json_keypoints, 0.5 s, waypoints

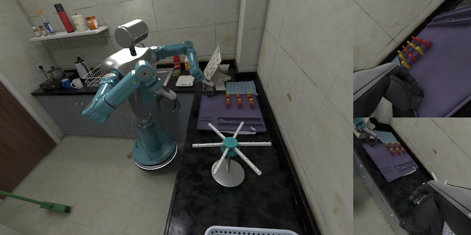R 489 -309 312, -24 -9 -97, 84 47 -26, 52, tips 15 14 124, 21 80 125, 4 80 125. L 513 287 40, 1 -1 -100, -97 -25 0, 25, tips 15 -24 124, 24 -64 126, 6 -65 125. Base. Camera 869 -828 766, -42 66 -62, 89 44 -14
{"right": {"points": [518.8, -297.9, 428.2, 459.2, -325.9, 321.6, 519.7, -292.0, 303.0], "thumb": [15.0, 13.5, 124.1], "index": [21.1, 80.2, 125.3], "middle": [4.1, 80.4, 124.9]}, "left": {"points": [511.7, 288.5, 159.8, 490.8, 281.1, 39.7, 534.6, 292.6, 39.9], "thumb": [15.0, -24.0, 124.4], "index": [24.0, -63.9, 125.9], "middle": [6.4, -64.7, 125.0]}, "base": [0.0, 0.0, 0.000]}

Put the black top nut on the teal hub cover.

{"right": {"points": [518.7, -297.9, 428.2, 459.1, -326.0, 321.6, 519.7, -292.0, 303.1], "thumb": [14.8, 13.7, 124.0], "index": [21.1, 79.9, 125.0], "middle": [4.1, 80.5, 124.8]}, "left": {"points": [521.2, 272.1, 349.0, 507.1, 266.2, 229.0, 535.7, 276.2, 229.0], "thumb": [15.2, -29.4, 123.6], "index": [23.4, -60.3, 125.1], "middle": [6.3, -62.8, 124.6]}, "base": [0.3, -0.1, 0.000]}
